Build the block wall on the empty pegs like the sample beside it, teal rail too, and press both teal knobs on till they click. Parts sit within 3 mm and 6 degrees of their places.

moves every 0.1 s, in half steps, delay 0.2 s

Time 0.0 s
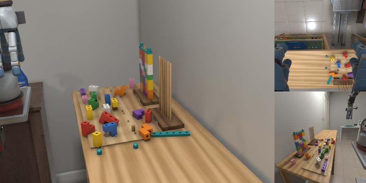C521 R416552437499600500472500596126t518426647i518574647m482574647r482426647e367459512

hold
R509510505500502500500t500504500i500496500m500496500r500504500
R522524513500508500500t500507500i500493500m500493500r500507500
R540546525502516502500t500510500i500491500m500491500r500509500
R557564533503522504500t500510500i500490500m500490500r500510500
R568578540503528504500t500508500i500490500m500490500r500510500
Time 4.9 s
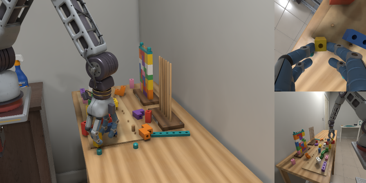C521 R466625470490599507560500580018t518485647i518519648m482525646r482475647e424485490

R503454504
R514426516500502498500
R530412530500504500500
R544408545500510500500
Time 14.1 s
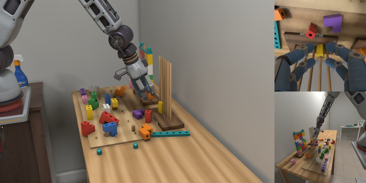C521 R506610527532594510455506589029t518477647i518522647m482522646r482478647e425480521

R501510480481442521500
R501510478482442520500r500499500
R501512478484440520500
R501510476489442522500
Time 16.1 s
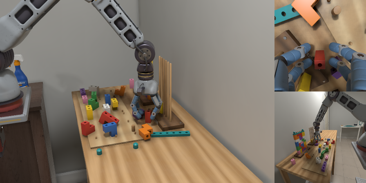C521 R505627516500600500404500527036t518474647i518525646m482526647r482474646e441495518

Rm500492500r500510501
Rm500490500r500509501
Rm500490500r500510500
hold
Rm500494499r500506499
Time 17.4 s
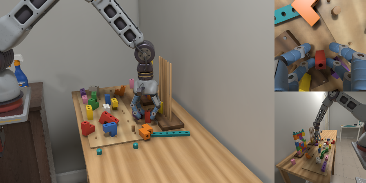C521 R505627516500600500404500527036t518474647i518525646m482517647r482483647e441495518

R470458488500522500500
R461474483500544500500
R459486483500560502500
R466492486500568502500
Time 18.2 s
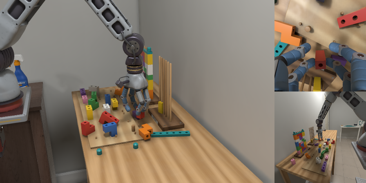C521 R494619512500600500438500578036t518474647i518526646m482517647r482483647e432486516

R476498489500570500500
R476500489500572502500
R474500489500572502500
R474500489500572500500
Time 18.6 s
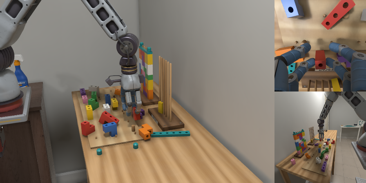C521 R489619510500600500482500598036t518474647i518526646m482517647r482483647e429484515

R472498488500572500500
R472498488500570500500
R472498489500556502500
R479500493500540500500
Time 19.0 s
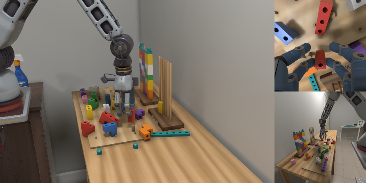C521 R483619507500600500536500593036t518474647i518526646m482517647r482483647e426481514

R489500495500522500500
hold
hold
hold
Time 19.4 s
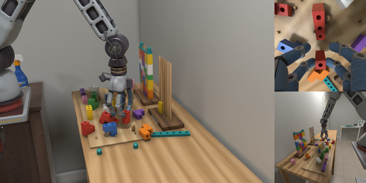C521 R481619506500600500549500587036t518474647i518526646m482517647r482483647e425480513

R498516500502498498500
R496532503503498496500
R496534503
R500520502
R500512500
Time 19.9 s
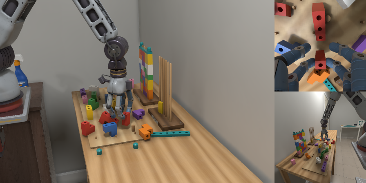C521 R481623507502600502548498588036t518474647i518526646m482517647r482483647e427482512

R500508500
hold
hold
R500500500
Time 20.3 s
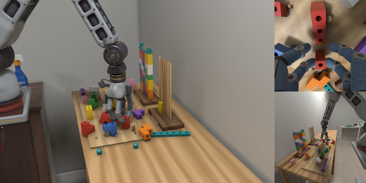C521 R481625507502600502548498588036t518474647i518526646m482517647r482483647e428483512

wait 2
Rm500510500r500490500
Rm500509499r500491499
hold
Rm500511500r500490500
Rm500508500
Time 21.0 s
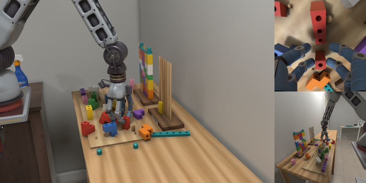C521 R481625507502600502548498588036t518474647i518526646m482524647r482476647e428483512

Rm500505500r500495500
Rm500501500
hold
hold
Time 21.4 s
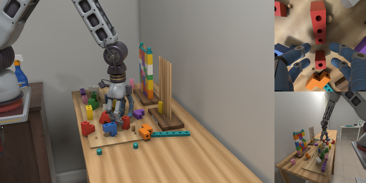C521 R481625507502600502548498588036t518474647i518526646m482531647r482469647e428483512

R507480505t500504500i500497500m500496500r500504500
R516464514500498500500t500506500i500494500m500493500r500507500
R539466537501480492500i500496500m500490500r500510500
R560488555500458486500t500506500i500496500m500489500r500511500
R567502562499442480500t500505500i500496500m500495500r500505500
R564510558497434476500m500495500r500505500
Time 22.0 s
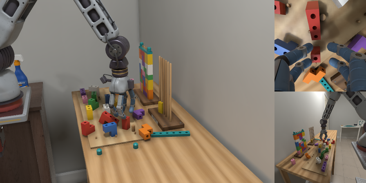C521 R486620512505600502540496592025t518480647i518521646m482524647r482476647e427482516

R560514555497432474500t500502499m500496499r500504499
R559514553495434474500t500507497i500491497m500489496r500511496
R550512546493446479500t500499500i500498500m500498500r500502500
R539508539494462483500t500502499i500496499m500497499r500503499
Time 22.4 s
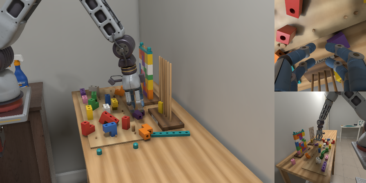C521 R501622525520598506490496599014t518486646i518516646m482515645r482485645e431485521

R523504521497480490500t500497502i500503502m500503502r500497502
R509502507t500498501
hold
hold
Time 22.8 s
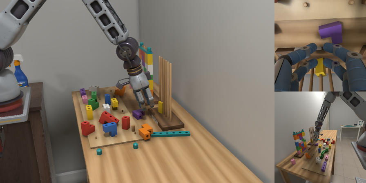C521 R506623530526596507472500596014t518485646i518515646m482515646r482485646e433487523

R510502499t500502500i500498500m500499500r500501500
R520504497t500505500i500495500m500495500r500505500
R524506495t500505500i500495500
R522504497500498500500t500505500i500494500m500495500r500505500
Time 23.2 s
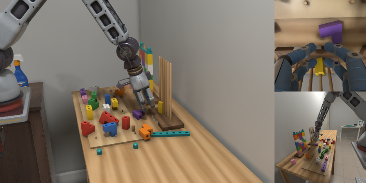C521 R508624529526596508472500596012t518486647i518514647m482514647r482486647e434488523

R518504502t500505500i500494500m500495500r500505500
R517502506t500505500i500494500m500495500r500505500
R511500511t500505500i500495500m500495500r500505500
R509500511t500507497i500489495m500490496r500510496
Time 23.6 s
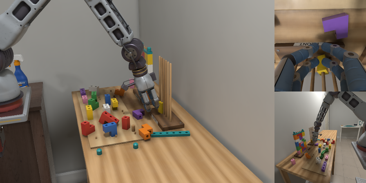C521 R511625529526596508471500596000t518492647i518508647m482508647r482491647e437490523

R505500509t500518491i500474485m500475486r500525486
R503500506t500512494i500481490m500482491r500518491
R503500504t500504498i500493497m500494497r500506497
R504500501t500502499i500495498m500496498r500504498
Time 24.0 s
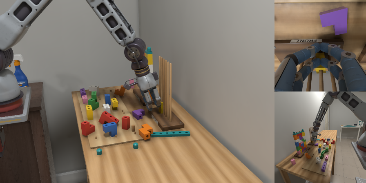C521 R513625531526596508471500596000t518495646i518506647m482505646r482495646e437491524

Rm500496498
Rt500503498m500496498r500504498
R498500498
R489498495t500503498
R477494493m500496498r500504498
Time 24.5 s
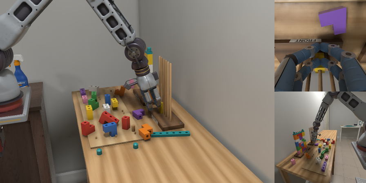C521 R513625532526596508471500596000t518494646i518506647m482506646r482494646e437491524

R473490493
R481490494i500495498
hold
Rr500504498
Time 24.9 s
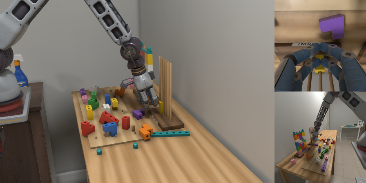C521 R509623530526596508471500596000t518493646i518506647m482506646r482494646e434488523

hold
Rt500503498i500496497
R493498511t500500499i500499498m500499499r500501499
R479496527500502502500t500490500i500510500m500510500r500490500
R462490551499504504500t500479501i500521501m500521501r500479501
R445486574499504506500t500478501i500523501m500523501r500477501
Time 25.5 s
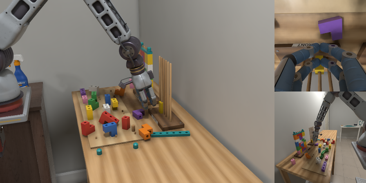C521 R506622533526596508472500596007t518487646i518511646m482511646r482489646e433487525

R435482589499504508500t500486500r500484500
R432482594499506508500t500495500m500507500r500493500
R436482595499506510500i500502500r500498500
R438484599499506510500t500501500
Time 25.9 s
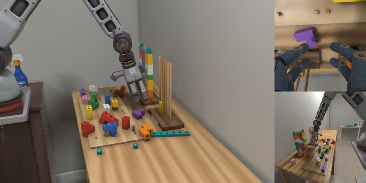C521 R493619551521598506476500597045t518469647i518530647m482530647r482470647e426482534

R447484602499506510500r500501500
R453486607500508512500
R466490611500508512500t500501500i500499500m500499500
R475492614500506512500
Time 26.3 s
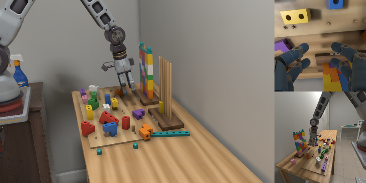C521 R484616568515599504480499598044t518470647i518530647m482530647r482470647e420480544

R483494615499506510500
R491494616499506510500
R499496617497506510500
R507498616497506510500
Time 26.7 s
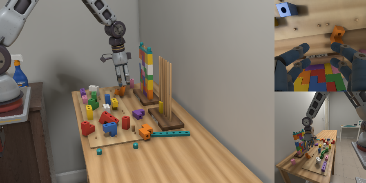C521 R479615594508600502485499599042t518471647i518529647m482529647r482471647e419483556

R511500618499506508500
R513500617501506508500
R513500603501504506500
R510500577501504504500
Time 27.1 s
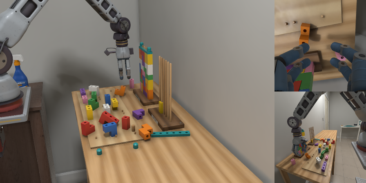C521 R481615615502600500489500599042t518471647i518529647m482529647r482471647e422492569

R506500548500502502500
R503500522
hold
hold
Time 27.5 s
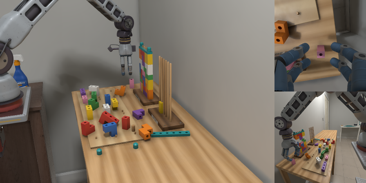C521 R482615626500600500491500600042t518471647i518529647m482529647r482471647e424498575

hold
R504516499t500503500i500497500m500497500r500503500
R508532499500498502500t500505499i500492498m500492498r500507498
R508552499t500501500i500498500m500498500r500501500
R504558497t500502499i500497499m500497499r500503499
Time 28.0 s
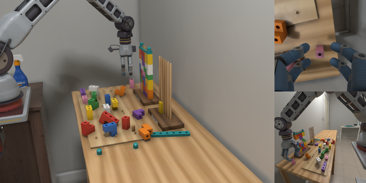C521 R483619626499600500490500599034t518474646i518525646m482525646r482475646e425500576

R500548498t500500501i500502501m500502501r500499501
R500528500
R500512500
hold
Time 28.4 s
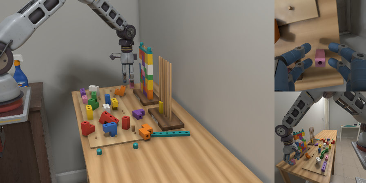C521 R483626626499600500490500599035t518474647i518526647m482526647r482474646e428504578

R500500500
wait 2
Rm500490500r500510500
hold
Rm500490500r500510500
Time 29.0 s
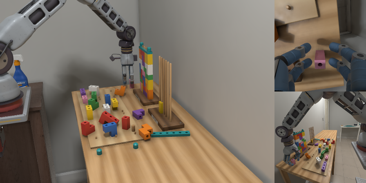C521 R483627626499600500490500599036t518474647i518526647m482526647r482474647e428505578

hold
Rm500494499r500507499
Rm500491498r500510498
Rm500489496r500513496
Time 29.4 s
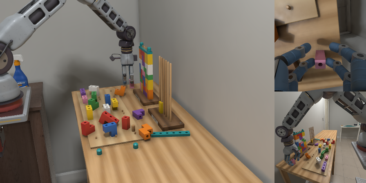C521 R483627626499600500490500599036t518474647i518526647m482517648r482482648e428505578

Rm500487495r500515496
Rm500486495r500516494
Rm500484494
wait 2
R499478496
R499452490
R498422472
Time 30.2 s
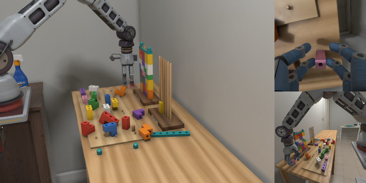C521 R483627626499600500490500599036t518474647i518526647m482517648r482483648e428504578

R500410452500502500500
R500402436500512500500
R497404430500524500500
R497408428498534500500
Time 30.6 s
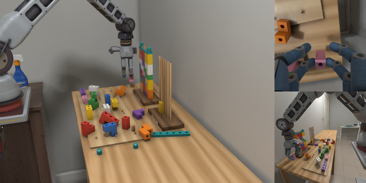C521 R483609617500600500492500600036t518474647i518526647m482517648r482483648e422492569

R497410428498538500500
R499414432498540500500
R497416434500540500500
R500422436500540502500
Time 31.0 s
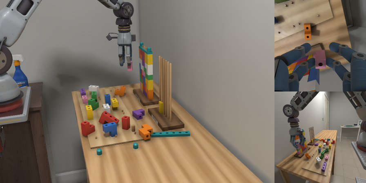C521 R483593605500600500514500599036t518474647i518526647m482517648r482483648e415481557

R504428437500540502500
R510434436498540500500
R516438433498540500500
R523444430500540500500
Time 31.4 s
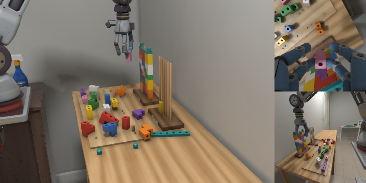C521 R483576590500600500544500590036t518474647i518526647m482517648r482483648e409474548

R529450432500540500500
R537456431500540500500
R545464428498540500500
R553472425498540500500
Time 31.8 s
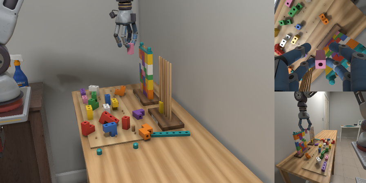C521 R489566577500600500567500574036t518474647i518526647m482517648r482483648e407471541

R559480426500538500500
R569488422500540500500
R576494421500540500500
R580500421498538500500
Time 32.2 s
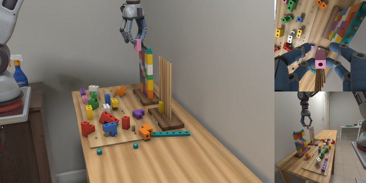C521 R501561561500600501585500553036t518474647i518526647m482517648r482483648e413473536

R578500421500534500500
R566502435500526500500
R548500453500518500500
R523500479
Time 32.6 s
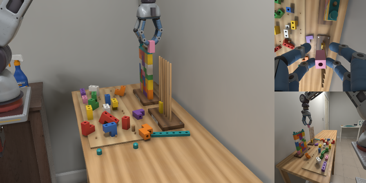C521 R516561546499600501595500531036t518474647i518526647m482517648r482483648e425480531

R509500493
hold
R500500500
hold
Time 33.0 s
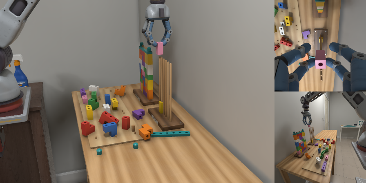C521 R519561544500600500596500528036t518474647i518526647m482517648r482483648e427482530

R500500500500500498500
R500504502
R501508504500498498500
R501512504
R500512502
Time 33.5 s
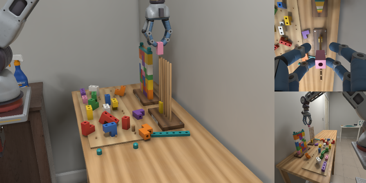C521 R519561544500600500596499528036t518474647i518526647m482517648r482483648e427482530

R500512500
R500530500
R500556500
R500580500
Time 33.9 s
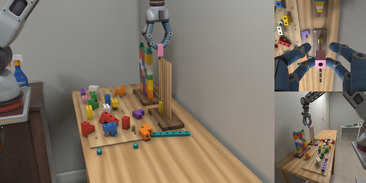C521 R519564544501600500596499529036t518474647i518526647m482517648r482483648e427482531

R500586500
R500588500
R500586500
R500572500
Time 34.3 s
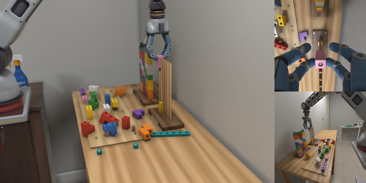C521 R519579544501600500596499529036t518474647i518526647m482517648r482483648e431486531

R502550500
R502528500500500498500
R500516500
R500508500
